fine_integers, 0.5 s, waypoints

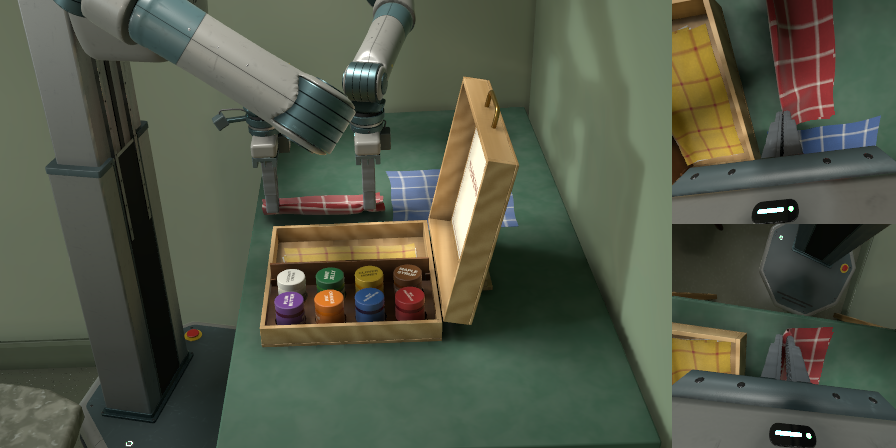R 272 -45 845, 0 0 -100, -23 97 0, 8. L 464 -6 844, 0 1 -100, -23 97 1, 2. Base. Camera 811 -1515 1751, -23 82 -52, 97 24 -5
27223,-4483,84472,3610,-31185,-12,841,46368,-552,84434,3557,-31188,-106,172,0,0,0

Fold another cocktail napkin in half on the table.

27618,-6374,82163,3608,-31200,6,719,46794,-2457,82208,3565,-31250,47,0,-1,4,0
